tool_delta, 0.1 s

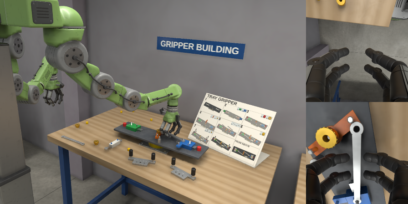R 122 614 1252, -1 100 0, 73 0 68, 22, tips 19 -19 130, 18 19 131, -18 19 131, -18 -19 130. L -602 525 1475, 0 100 0, -47 0 -88, 30, tips 19 23 146, 18 -23 146, -18 -23 146, -18 23 147. Base. Camera 1534, 1 32 95, 100 -4 0

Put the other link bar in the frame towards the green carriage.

R501499493500500500505t500498500i500503499m500502500r500498500 L500500500500500500499t500500500i500500500m500500500r500499500 B500500500
